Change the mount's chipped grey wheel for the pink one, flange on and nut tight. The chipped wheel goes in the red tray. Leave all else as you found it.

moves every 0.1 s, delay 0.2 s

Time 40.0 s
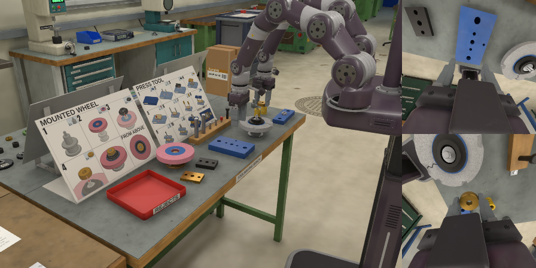C524 R574650660500600499426500567043e602532641 L539645595500600499549501587062e569532567

R507536516500558500500 L527502544501496500500
R507534512500549500500 L528502544500496500500
R505531508501537500500 L527502544501496500500
R503525504501521500500 L526501542501497500500
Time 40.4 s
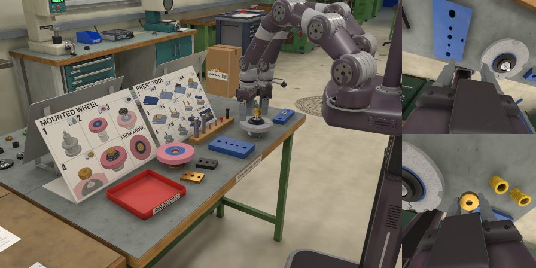C524 R577664668500600499502501600043e600543649 L549646613500600499544501590062e576536577

R502520500500509500500 L524501538501497500500
R501513498 L518501529501498500500
R500508498501500500513 L512501518
R500503498 L506500508501499500500
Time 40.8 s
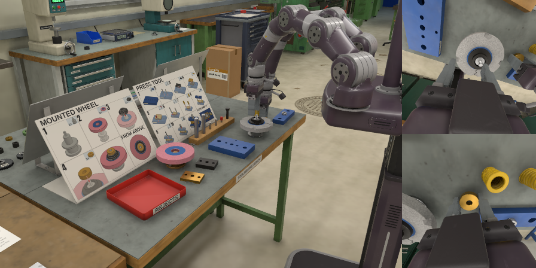C524 R578676671500600499538501593043e599554653 L559647630500600499540501592062e583542586

hold
hold
hold
hold
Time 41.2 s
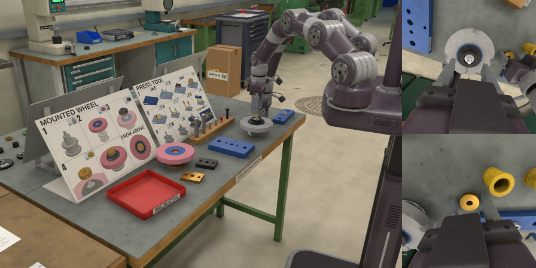C524 R578678671500600500538500593056e598556653 L562648636500600499538501592062e585545588

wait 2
L500498498
R500500498
L500499498
hold
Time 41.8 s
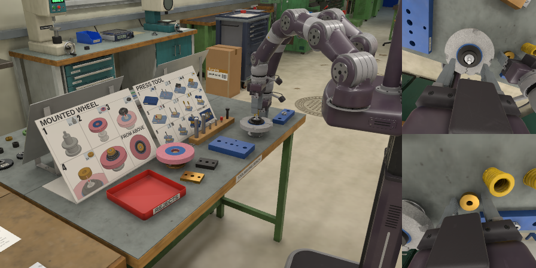C524 R578678671500600500538500593056e598556653 L562647636500600499538501592062e585545588

L500499498
R500499498 L500499498
R500496498 L501503499501500500500
R500492499 L501507499
R501486499 L502513499
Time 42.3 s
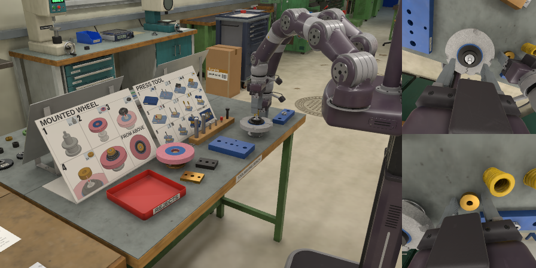C524 R578678670500600500538500593056e598556653 L562647636500600500538500592062e585545588

R502480499 L503518499
R501477499 L502520499
R500478499 L501518498
R500483499 L500513499
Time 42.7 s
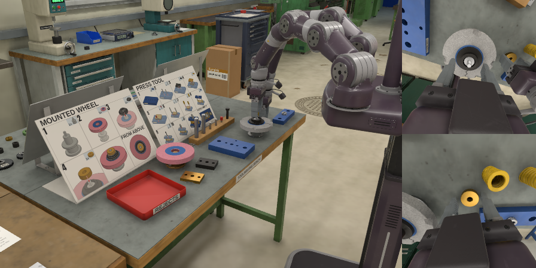C524 R578673671500600500538500593056e599551652 L563653636500600500538500592062e585548589

R501489498 L501508499
R501494498 L501503499
hold
R500499499
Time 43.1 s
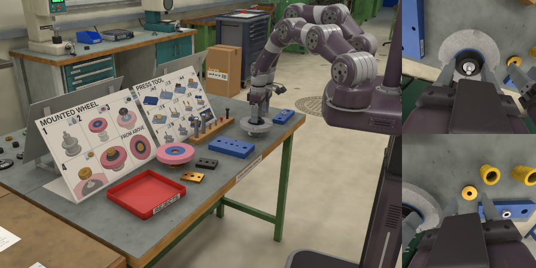C524 R578666671500600500538500593056e601545651 L563659636500600500538500592062e584553590

L500499499500500500460
L500499499500500500460
L500499498501500500460
L501499498501500500490
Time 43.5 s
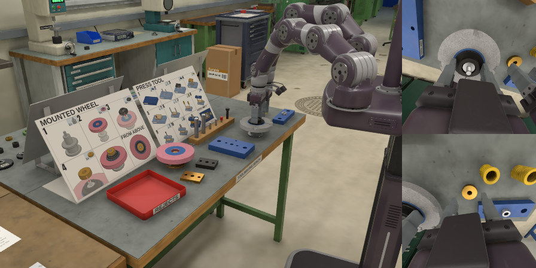C524 R578666671500600500538500593056e601545651 L563659636500600500538500592047e584553590

L501500498500500500490
L501500499500500500490
hold
hold
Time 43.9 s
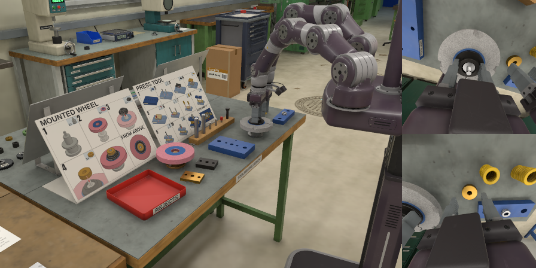C524 R578666671500600500538500593056e601545651 L563659636500600500538500592047e584553590

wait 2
R501497499 L500495499
R501494499 L500490499
R501490499 L500480499
R500487498500500500460 L500473497500499500500
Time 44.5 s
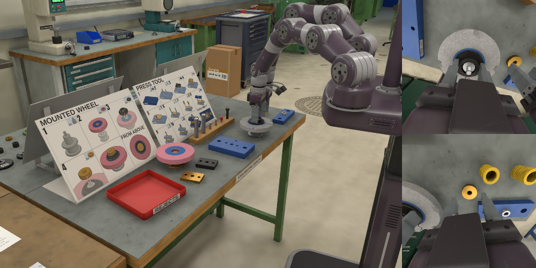C524 R578665671500600500538500593056e601544651 L563658636500600501538499592047e584552590

R500485498500500500460 L498473491500498500500
R500485498500500500460 L494478484500497500500
R500485498500499500480 L488486472500494500500
R497486497500497500500 L484493462499492499500
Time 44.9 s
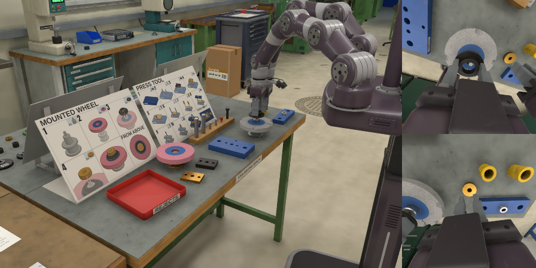C524 R578660670500600500538500593011e602540649 L561648633500600501536499593047e584543586

R491490493500491500500 L482498456499491499500
R483494489500485500500 L481500454499490500500
R475499484500477500500 L480501452500490500500
R469502481500471500500 L480501452500490500500
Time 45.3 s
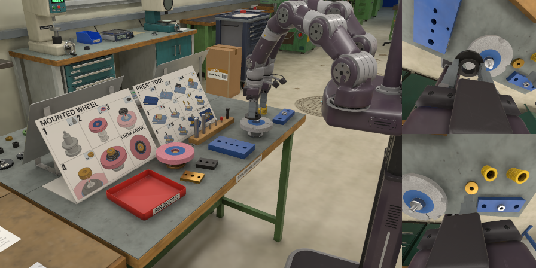C524 R575656669500600500530500596000e602537648 L555647619501600501526499597047e580538581

R468504480500470500500 L480502453499490500500
R470503481500471501500 L480502453499490500500
R478502485500478501500 L481505455499491500500
R485501490500486501500 L482511456500493501500
